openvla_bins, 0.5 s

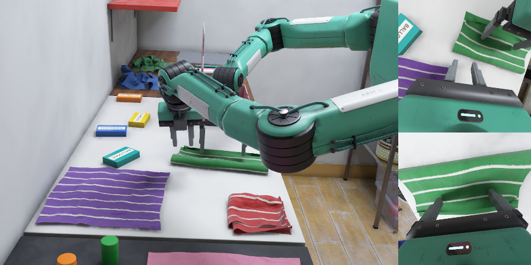R 69 52 1323, -5 98 18, -99 -7 8, 110. L -43 23 1216, 4 74 67, 100 -4 -2, 32. Base. Camera 570, 4 -93 -38

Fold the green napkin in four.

136 101 117 134 167 136 255 129 120 136 118 78 97 68 128 128 128
